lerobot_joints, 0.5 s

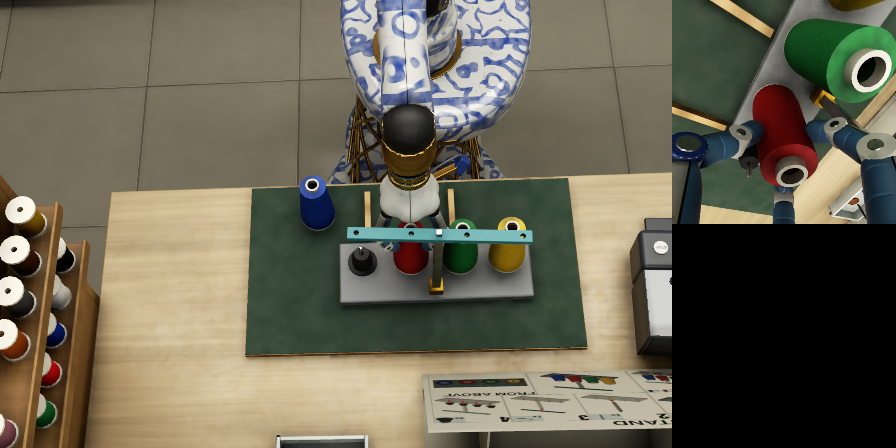R joints 32 10 30 117 -7 44 2, 477 -30 1022, 18 0 -98, 98 -1 18, 39, tips 0 -28 146, 25 14 146, -23 13 146. Torso joints 542. Base. Camera 1106 -53 2401, -43 -6 -90, 1 100 -7
{"j1.pos": 32.1, "j2.pos": 10.2, "j3.pos": 30.2, "j4.pos": 116.7, "j5.pos": -6.8, "j6.pos": 44.1, "j7.pos": 2.0, "grip.pos": 28, "thumb_x.pos": 0.0, "thumb_y.pos": -27.6, "thumb_z.pos": 146.1, "index_x.pos": 24.5, "index_y.pos": 14.3, "index_z.pos": 146.4, "middle_x.pos": -23.4, "middle_y.pos": 13.4, "middle_z.pos": 146.3, "t1.pos": 541.5, "forward.pos": 0.0, "left.pos": 0.0, "turn_left.pos": 0.0}

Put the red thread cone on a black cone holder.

{"j1.pos": 32.1, "j2.pos": 10.2, "j3.pos": 30.1, "j4.pos": 116.8, "j5.pos": -6.7, "j6.pos": 43.9, "j7.pos": 1.9, "grip.pos": 30, "thumb_x.pos": 0.0, "thumb_y.pos": -30.3, "thumb_z.pos": 146.6, "index_x.pos": 25.6, "index_y.pos": 14.4, "index_z.pos": 146.4, "middle_x.pos": -25.1, "middle_y.pos": 14.9, "middle_z.pos": 146.5, "t1.pos": 541.5, "forward.pos": 0.1, "left.pos": 0.0, "turn_left.pos": 0.0}
